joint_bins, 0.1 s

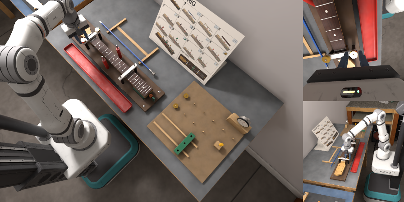R joints -43 12 105 0 63 140, 402 322 90, 0 0 -100, -99 12 0, 32. Torso joints 355. Camera 251 -363 891, 20 23 -95, 72 -70 -2

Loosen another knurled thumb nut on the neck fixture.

128 128 128 128 128 84 0 128
